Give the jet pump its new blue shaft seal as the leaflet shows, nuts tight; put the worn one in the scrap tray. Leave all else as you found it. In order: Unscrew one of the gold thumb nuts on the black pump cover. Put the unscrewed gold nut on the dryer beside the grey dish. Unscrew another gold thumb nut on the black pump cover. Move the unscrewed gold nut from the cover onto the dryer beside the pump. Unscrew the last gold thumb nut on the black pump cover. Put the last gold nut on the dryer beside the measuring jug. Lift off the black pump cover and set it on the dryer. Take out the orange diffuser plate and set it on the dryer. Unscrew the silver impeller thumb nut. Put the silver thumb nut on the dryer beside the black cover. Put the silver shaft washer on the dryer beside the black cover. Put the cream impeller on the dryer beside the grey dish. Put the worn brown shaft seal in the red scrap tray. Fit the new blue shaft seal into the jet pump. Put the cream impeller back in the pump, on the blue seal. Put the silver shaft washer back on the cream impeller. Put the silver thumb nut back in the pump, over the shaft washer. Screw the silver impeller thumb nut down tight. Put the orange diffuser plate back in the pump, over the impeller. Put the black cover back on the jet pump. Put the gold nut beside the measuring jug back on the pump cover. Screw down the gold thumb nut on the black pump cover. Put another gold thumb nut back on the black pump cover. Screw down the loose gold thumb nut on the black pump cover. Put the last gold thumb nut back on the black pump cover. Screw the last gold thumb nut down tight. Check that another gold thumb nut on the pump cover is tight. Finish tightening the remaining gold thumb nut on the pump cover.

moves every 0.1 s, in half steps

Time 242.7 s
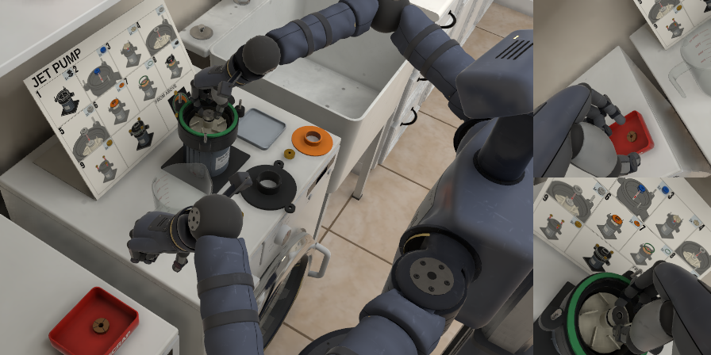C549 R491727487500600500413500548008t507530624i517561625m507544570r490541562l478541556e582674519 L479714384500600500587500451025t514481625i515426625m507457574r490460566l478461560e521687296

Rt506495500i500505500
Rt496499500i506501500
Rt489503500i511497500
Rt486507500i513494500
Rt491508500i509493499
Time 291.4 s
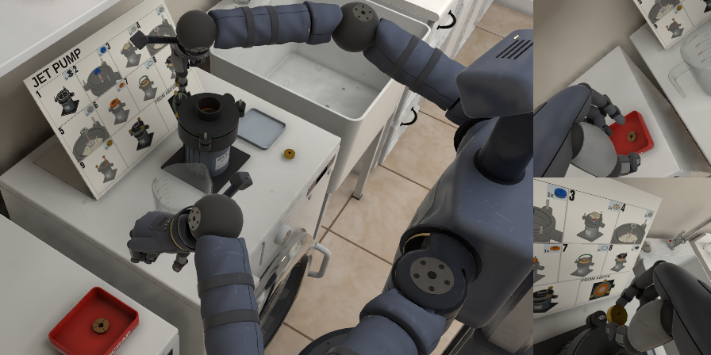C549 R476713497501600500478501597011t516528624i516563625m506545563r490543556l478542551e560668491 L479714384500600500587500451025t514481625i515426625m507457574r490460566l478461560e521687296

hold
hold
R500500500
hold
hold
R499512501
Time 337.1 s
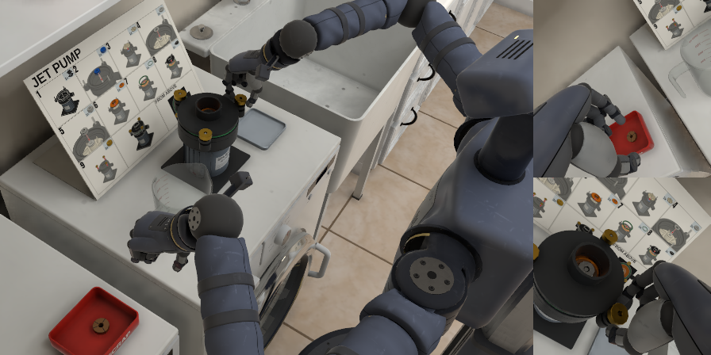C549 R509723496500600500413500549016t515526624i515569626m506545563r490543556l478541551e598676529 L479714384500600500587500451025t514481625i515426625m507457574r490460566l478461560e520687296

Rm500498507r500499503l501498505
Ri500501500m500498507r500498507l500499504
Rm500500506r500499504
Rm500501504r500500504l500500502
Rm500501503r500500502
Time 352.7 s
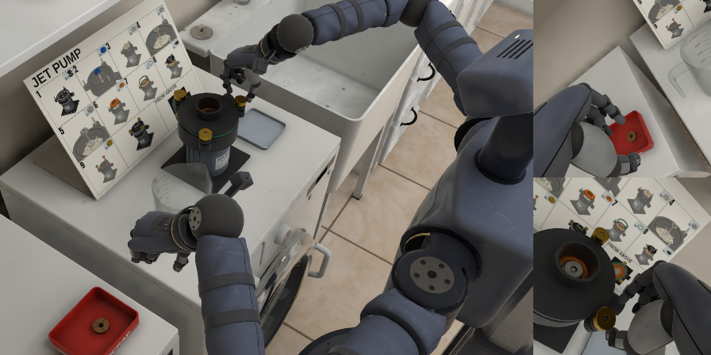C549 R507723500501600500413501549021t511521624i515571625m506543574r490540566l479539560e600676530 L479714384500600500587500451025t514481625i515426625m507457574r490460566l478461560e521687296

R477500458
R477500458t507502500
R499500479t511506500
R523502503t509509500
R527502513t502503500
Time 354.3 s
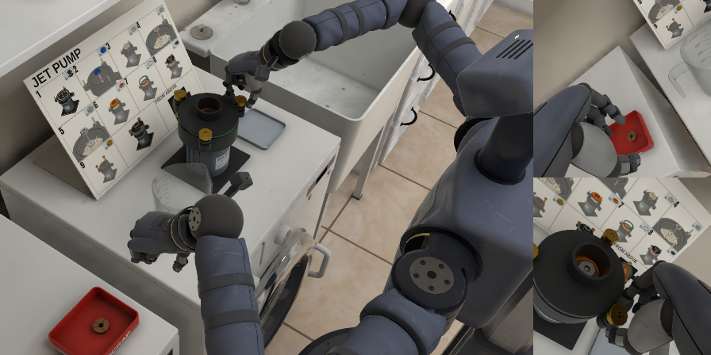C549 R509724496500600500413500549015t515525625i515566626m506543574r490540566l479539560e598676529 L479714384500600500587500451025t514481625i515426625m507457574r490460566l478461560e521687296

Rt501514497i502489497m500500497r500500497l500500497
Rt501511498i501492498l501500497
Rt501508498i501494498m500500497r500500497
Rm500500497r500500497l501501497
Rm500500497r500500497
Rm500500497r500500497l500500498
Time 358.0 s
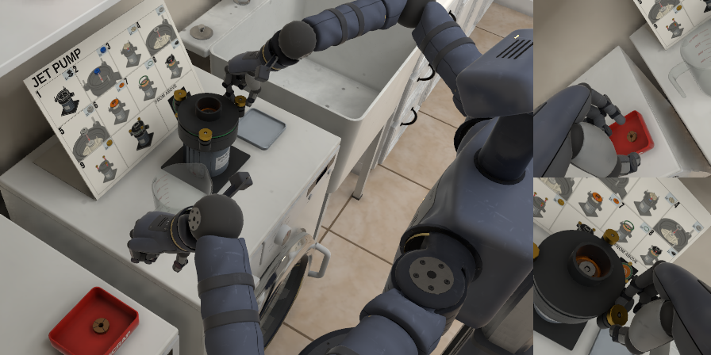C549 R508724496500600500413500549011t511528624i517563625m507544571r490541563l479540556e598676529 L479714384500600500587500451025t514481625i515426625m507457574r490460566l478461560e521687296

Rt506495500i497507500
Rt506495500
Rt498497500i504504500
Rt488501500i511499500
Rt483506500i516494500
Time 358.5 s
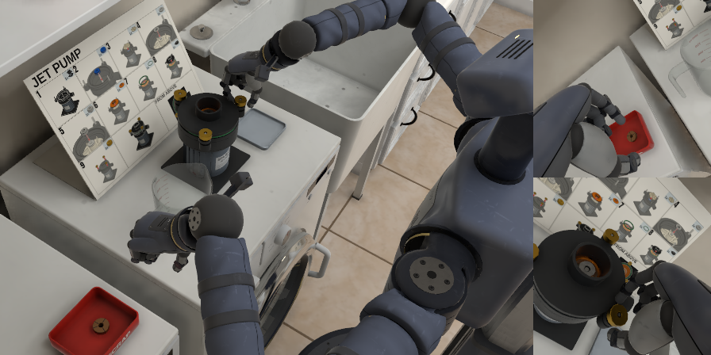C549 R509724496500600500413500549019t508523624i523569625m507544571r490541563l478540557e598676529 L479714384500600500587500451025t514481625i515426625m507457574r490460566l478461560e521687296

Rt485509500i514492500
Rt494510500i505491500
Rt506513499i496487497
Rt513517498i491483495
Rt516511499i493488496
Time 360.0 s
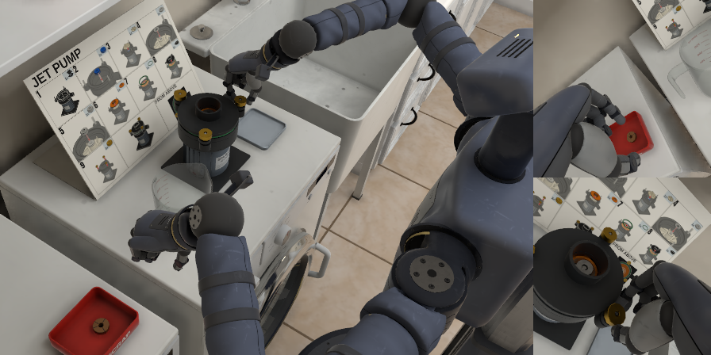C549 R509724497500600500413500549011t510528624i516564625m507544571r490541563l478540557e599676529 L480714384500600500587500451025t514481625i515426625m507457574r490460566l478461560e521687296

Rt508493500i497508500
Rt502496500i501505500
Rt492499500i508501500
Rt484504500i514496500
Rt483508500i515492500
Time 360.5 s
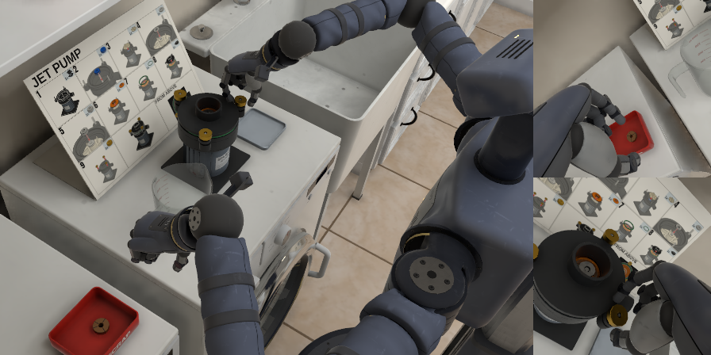C549 R509724496500600500413500549016t504525624i526567625m507544571r490541563l478540557e598676529 L479714384500600500587500451025t514481625i515426625m507457574r490460566l478461560e521687296

Rt490509500i509491500
Rt501512499i500489498
Rt511516499i493485496
Rt514516497i491484494
Rt515510499i494489496
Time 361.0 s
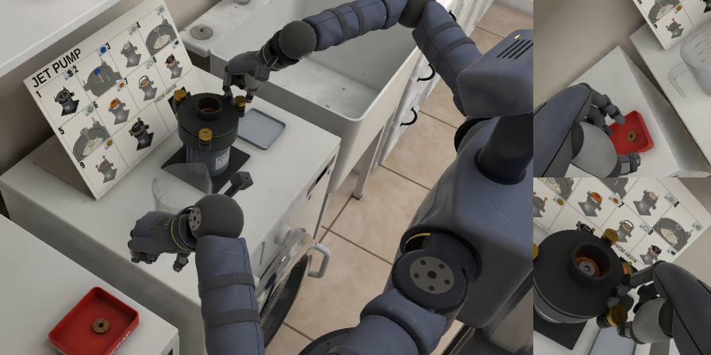C549 R509724496500600500413500549001t501535624i529557624m507544571r490541563l478540557e598676529 L480714384500600500587500451025t514481625i515426625m507457574r490460566l478461560e521687296

Ri493489495
Rt515510498i493489495
Rt515511496i492489494
Rt516512495
Rt517513495i493488494
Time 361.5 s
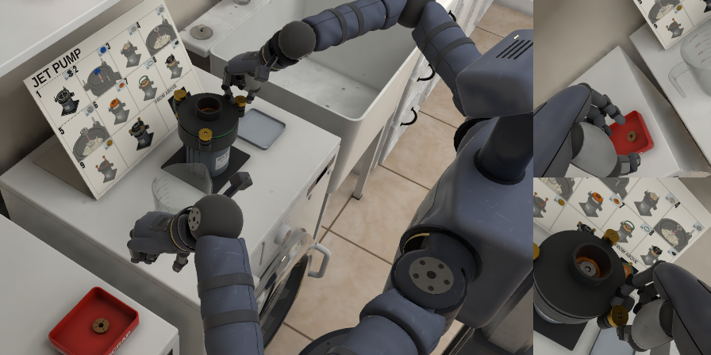C549 R508724496500600500413500549005t502532623i523560624m507544571r490541563l478540557e598676529 L479714384500600500587500451025t514481625i515426625m507457574r490460566l478461560e521687296

Rt518514496
Rt518515496
Ri498486495
Rt511495501i497506501
Rt509491501i497508501
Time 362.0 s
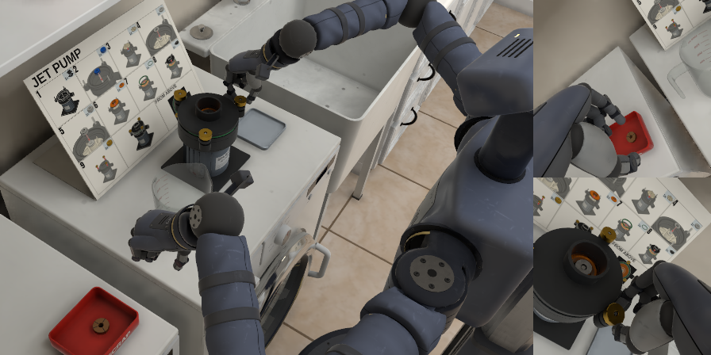C549 R509724497500600500413500549011t510528624i516564625m507544571r490541563l478540557e599676529 L480714384500600500587500451025t514481625i515426625m507457574r490460566l478461560e520687296

Rt507492501i498508501
Rt498497500i505504500
Rt487502500i512499500
Rt483506500i516494500
Rt487509500i512492500
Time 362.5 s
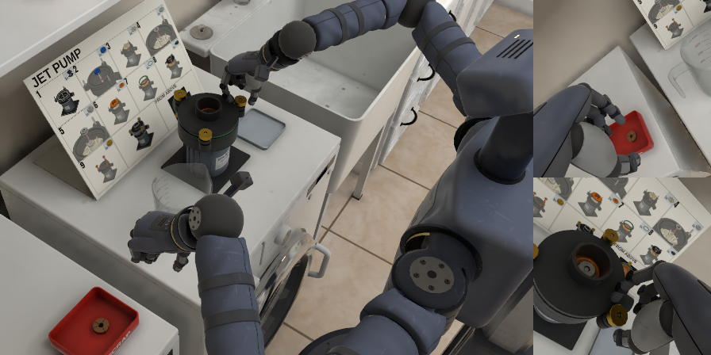C549 R509724496500600500413500549014t501526624i529566625m507544571r490541563l478540557e598676529 L479714384500600500587500451025t514481625i515426625m507457574r490460566l478461560e521687296

Rt497511500i504490499
Rt508514499i495486497
Rt514517498i491483495
Rt515510499i493489496
hold
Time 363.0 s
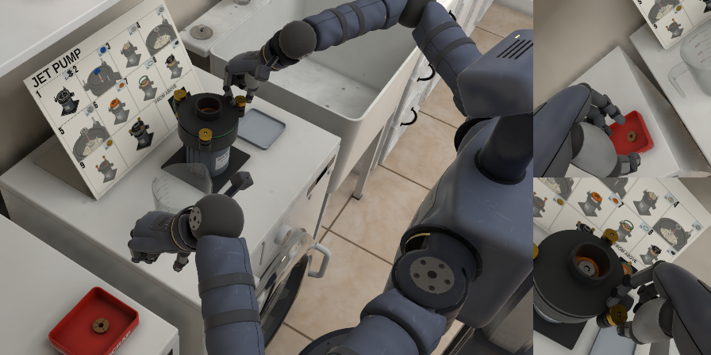C549 R509724496500600500413500549002t502534625i529557625m507544571r490541563l478540557e598676529 L480714384500600500587500451025t514481625i515426625m507457574r490460566l478461560e521687296

Rt514510498i493489495
Rt515511497i493489494
Rt516512496i493489494
Rt517513495i493488494
Rt518514495i494488494
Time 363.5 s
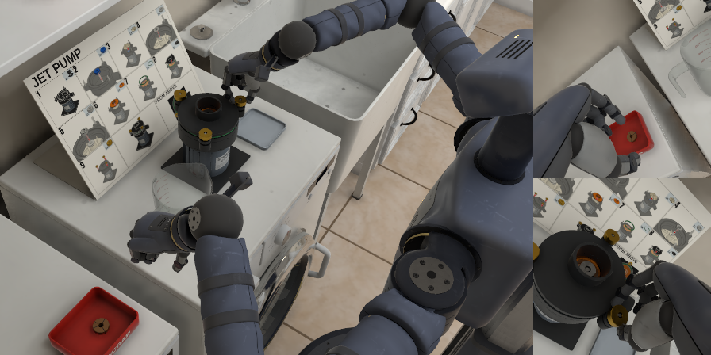C549 R508724496500600500413500549006t502532623i522561625m507544571r490541563l478540557e598676529 L479714384500600500587500451025t514481625i515426625m507457574r490460566l478461560e521687296

Ri495487494
Ri497486495
Rt515514497i498487496
Rt512505499i499496499
Rt510494501i498506500
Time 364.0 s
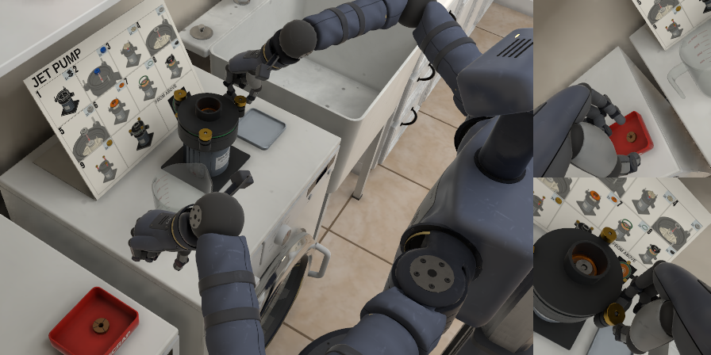C549 R509724497500600500413500549008t508530623i516563625m507544571r490541563l478540557e599676529 L480714384500600500587500451025t514481625i515426625m507457574r490460566l478461560e520687296

Rt509491501i497508500
hold
Rt502497500i500504500
Rt499499500
hold
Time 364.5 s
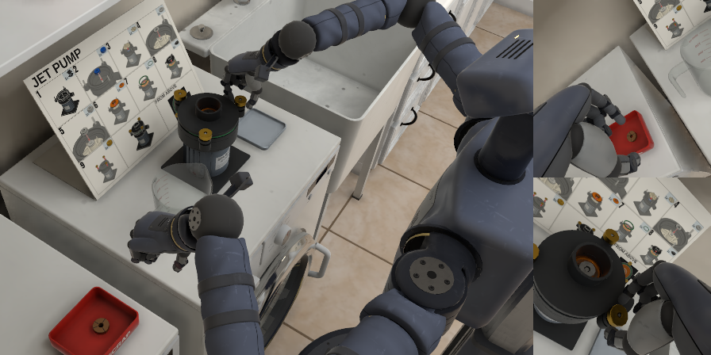C549 R508724496500600500413500549020t516522624i515570625m507544571r490541563l478540557e598676529 L479714384500600500587500451025t514481625i515426625m507457574r490460566l478461560e521687296

Rt500501500
Rt500501500i500500501m500499503r500500502l500500501
Rl500499503
Rt500497500i500503500m500500502
Ri500504500m500500501r500500501l500499501
Rl501500500
Ri500501500
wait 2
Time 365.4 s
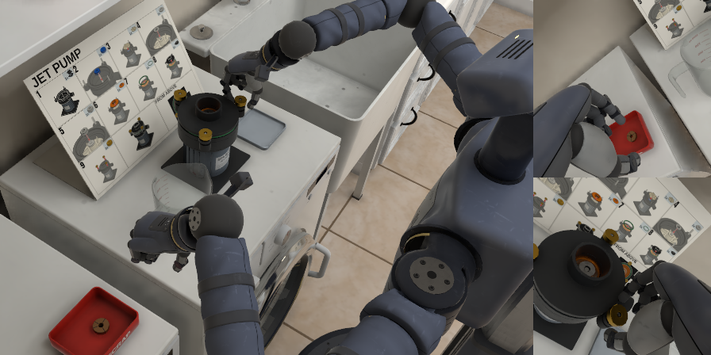C549 R509724496500600500413500549024t515520624i515574625m507543574r490541566l479539559e598676529 L479714384500600500587500451025t514481625i515426625m507457574r490460566l478461560e521687296

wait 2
R500496500
R500478500
R499456501500498500500e502474496
R486448500500492500500
R472454499500484500500
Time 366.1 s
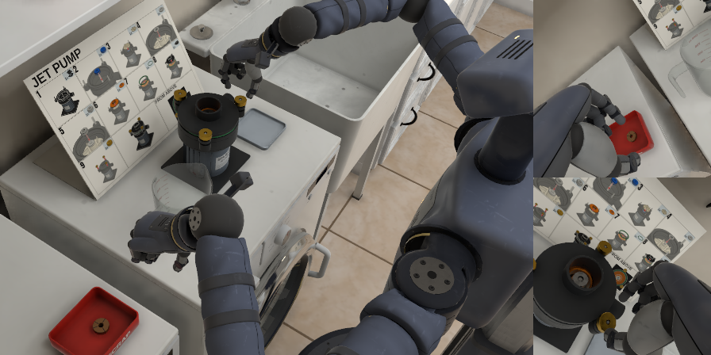C549 R507715496500600500411500546024t515520624i515574625m507543574r490541566l479539559e598672528 L480714384500600500587500451025t514481625i515426625m507457574r490460566l478461560e521687296

R470472501500476500500
R472492502500470500500
R463506502500466500500
R449508502500464500500
R438510501499462501500
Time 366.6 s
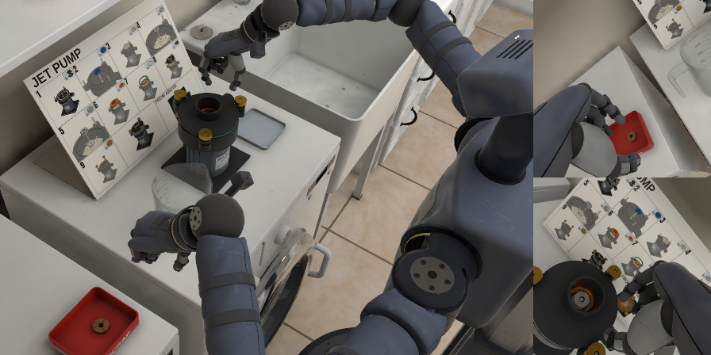C549 R497714497501600500402501521024t515520624i515574625m507543574r490541566l479539559e593674526 L480714384500600500587500451025t514481625i515426625m507457574r490460566l478461560e521687296

R434510500500462503500
R435512501501462501500
R438510501500462500500
R443508502499466501500
R452508502500470503500
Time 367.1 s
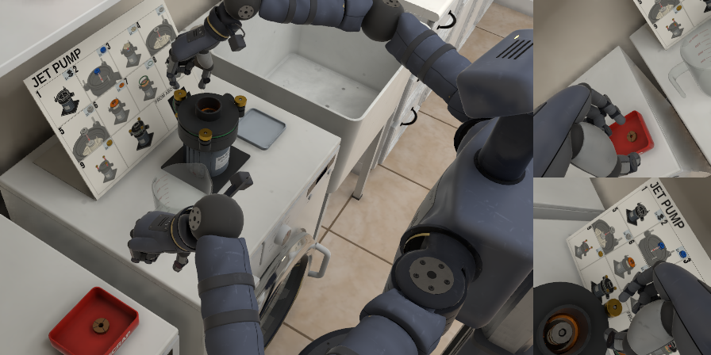C549 R480716497501600499401501487024t515520624i515574625m507543574r490541566l479539559e581680519 L479714384500600500587500451025t514481625i515426625m507457574r490460566l478461560e521687296

R466506502501480501500e474504475
R482502501501490501500
R494498500501496501500
R500500500
hold
hold
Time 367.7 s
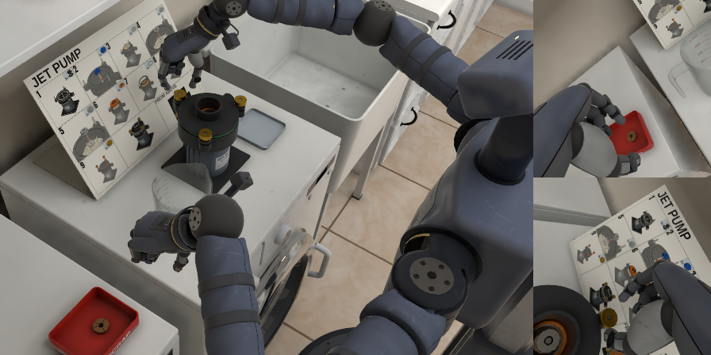C549 R475717497500600500403500477024t515520624i515574625m507543574r490541566l479539559e576680515 L479714384500600500587500451025t514481625i515426625m507457574r490460566l478461560e521687296

hold
R500512500t500502500i500498500
R501522499t500503500i500497500
R501528499t500508499i500492499m500500498r500500498l500500498
R503526497t500502500i500499500m499500500r500499500l500499500
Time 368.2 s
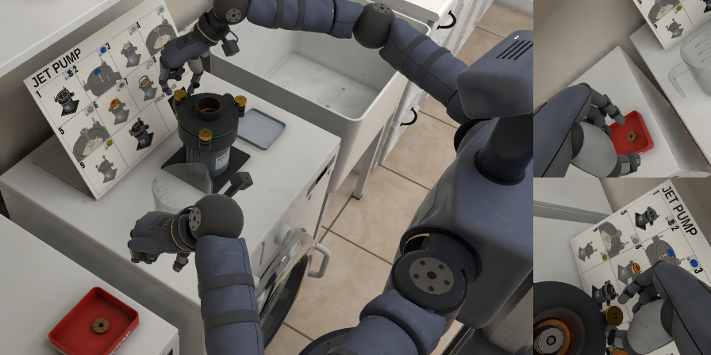C549 R475722497500600500403500477016t515525624i515569625m507543573r490541565l479539559e576682516 L479714384500600500587500451025t514481625i515426625m507457574r490460566l478461560e521687296

R519518485t500507499i501493499m500500499r500500499l500500499
R530506477t500497501i500502501m500500501r500500501l500500501
R518498499
R498498527
R489500544i499501500
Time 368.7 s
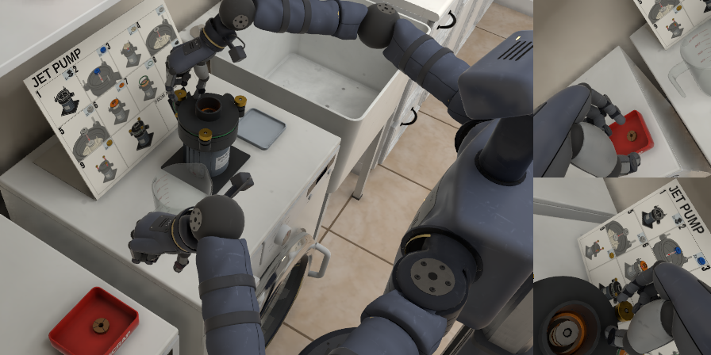C549 R478723496500600500403500476020t515523625i517573626m506543574r490540566l479539559e579684518 L480714383500600501587500451025t514481625i515426625m507457574r490460566l478461560e521687296

R487502553
R471502533
R456500500i500497500
R471498470i500499500
R498500455e499492499
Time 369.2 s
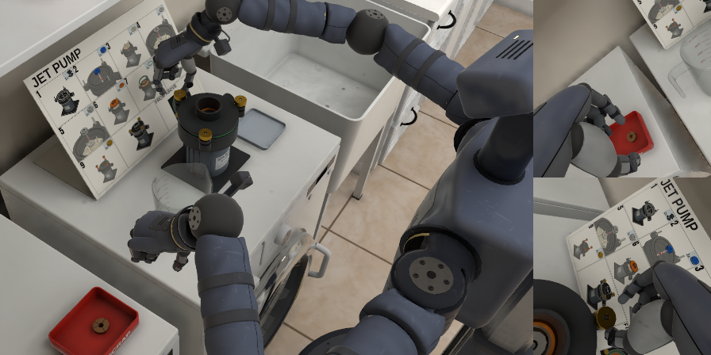C549 R472723499500600500403500477021t512521625i515571626m506543574r490540566l479539559e573684512 L479714384500600500587500451025t514481625i515426625m507457574r490460566l478461560e520687296

R509498455e510490507
R514498454e508492506
R529498470t508506500
R543498495 L497502494
R529500525t500501500
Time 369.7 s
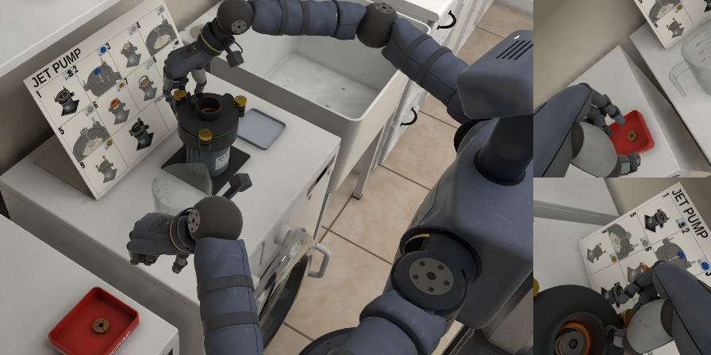C549 R479723493500600501403500477019t517523625i515571626m506543574r490540566l479539559e578683517 L479714383500600501587500451025t514481625i515426625m507457574r490460566l478461560e521687296

R503500544 L501498504
R492500549 L501498504
R489502552
R471504528i499494499
R455500496i500497499
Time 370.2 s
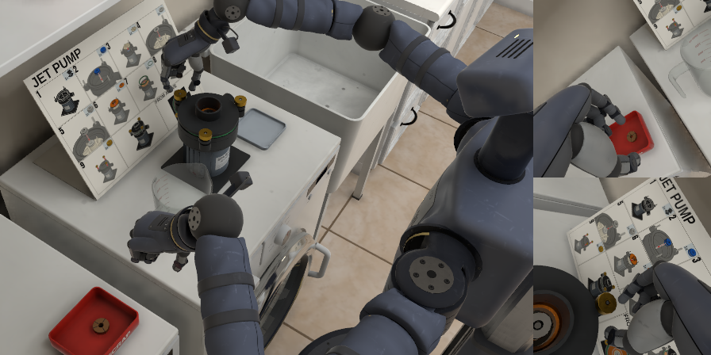C549 R474723502500600500403500477019t515523625i515571626m506543574r490540566l479539559e577684516 L479714384500600500587500451025t514481625i515426625m507457574r490460566l478461560e521687296

R471498470
R500500459
R511500456i500501500e507492507
R512498452e507490504
R528496468t507505499e521492519
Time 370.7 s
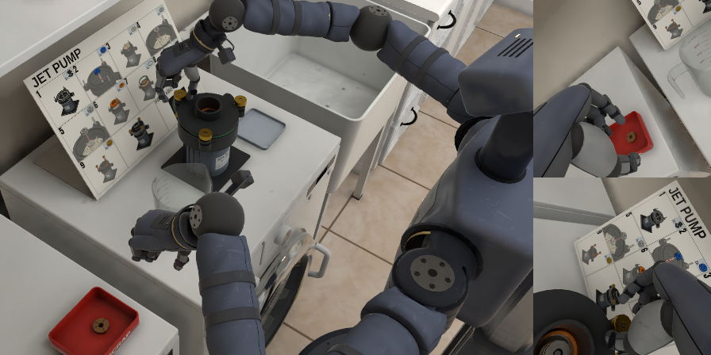C549 R474723492500600500403500477022t514521625i515571625m506543574r490540566l479539559e574683514 L480714384500600500587500451025t514481625i515426625m507457574r490460566l478461560e520687296

R544498497
R528500526t501501500 L499500499
R503502544t499500500
R493502548
R489502552t499500500i499498500
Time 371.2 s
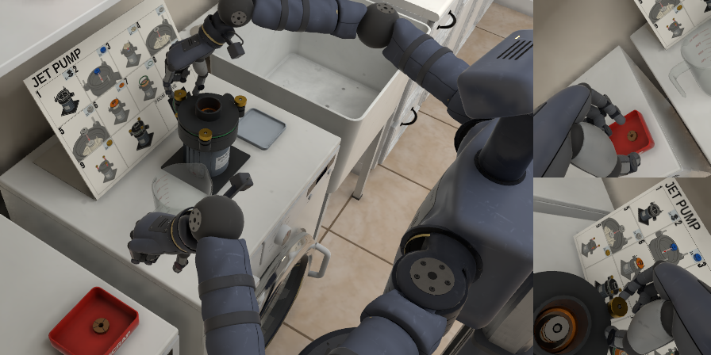C549 R478723499500600500403500476021t515523624i515575626m506543574r490540566l479539559e579683518 L479714383500600500587500451025t514481625i515426625m507457574r490460566l478461560e521687296

R471502528i499494500 L500500503
R455500499
R471498472i500499500
R498500458
R511498454
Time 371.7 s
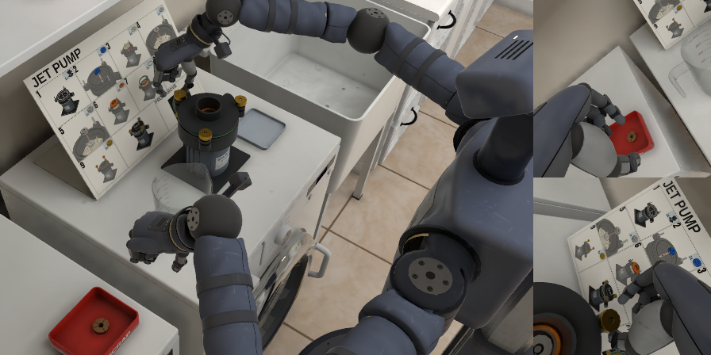C549 R472724497500600501403501477021t507521624i515570625m506543574r490540566l479539559e574684513 L479714384500600500587500451025t514481625i515426625m507457574r490460566l478461560e520687296

R509498455t506501500e501488501
R510498482t509505500
R512500519t506506500 L497502494
R512504527t501502500
R508502517t499500500 L501500504
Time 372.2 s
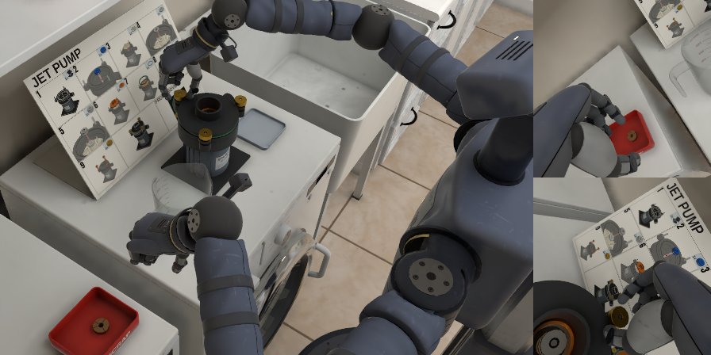C549 R475724496500600500403500477019t517523624i515570625m506543574r490540566l479539559e576683516 L479714384500600500587500451025t514481625i515426625m507457574r490460566l478461560e521687296

Rt498499500
Rt498499500
hold
hold
hold
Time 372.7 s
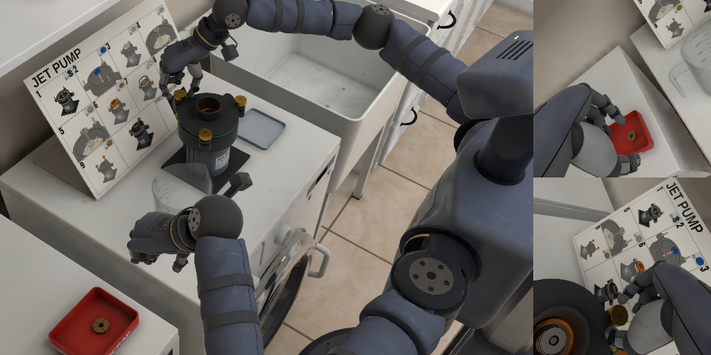C549 R475724497500600500403500477019t515523624i515570625m506543574r490540566l479539559e577683516 L479714384500600500587500451025t514481625i515426625m507457574r490460566l478461560e521687296

Rt500505500i500495500
hold
Rt500505500i500495500
Rt500504500i500495500
Rt500499500i500497500
Rt501506498i501494498
Rt501513497i502488496m500500497r500500497l500500498
Rt502518495i503483494l501500497
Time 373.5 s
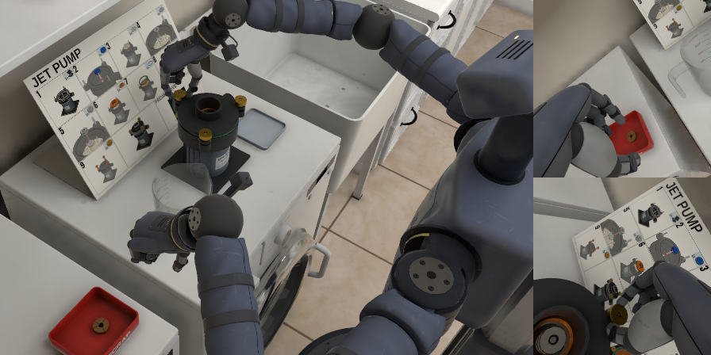C549 R475724497500600500403500477012t515527624i516565625m506543573r490540565l479539559e577683516 L479714384500600500587500451025t514481625i515426625m507457574r490460566l478461560e521687296

Ri502484495m500500497r500500497
Rt502517495i502484495m500500497r500500497l501501497
Rm500500497
Rm500500497r500500497l500500498
Rm500500497r500500497l500500498
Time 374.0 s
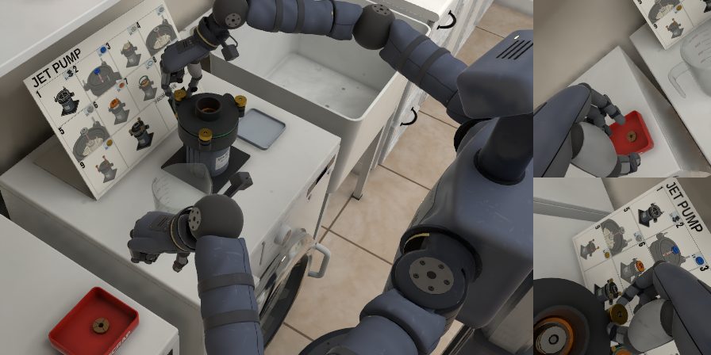C549 R475724497500600500403500477011t515528624i516564625m507543568r491540560l479540555e577683516 L479714384500600500587500451025t514481625i515426625m507457574r490460566l478461560e521687296

hold
Rm500500497r499501498l500501498
hold
hold
Rm500501498r500501498l500501499
hold
hold
Rr500502499
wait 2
Rt501511497i501490497m500500501r500499501l500500501
